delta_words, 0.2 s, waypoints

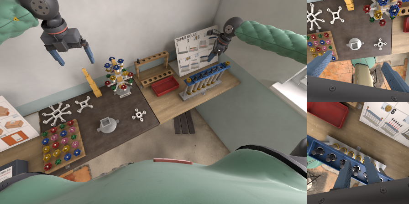R 357 566 674, -19 98 8, 36 0 93, 28. L -312 370 423, 0 100 0, 99 0 12, 110. Base. Camera 841, 0 85 52, 100 0 0

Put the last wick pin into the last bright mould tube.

R left 100 away 20 cw 15 L right 0 tipaway 0 B500500500
